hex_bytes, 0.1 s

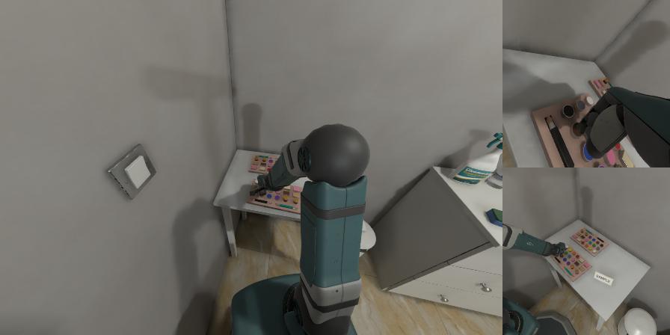R 52 656 529, 0 100 3, -18 -3 98, 0, tips 21 44 80, 18 42 123, 7 43 75. Base. Camera 688, 0 68 73, 100 0 0

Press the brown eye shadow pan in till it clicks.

800800800800800800FFF8008008007FE813804800800800800800800
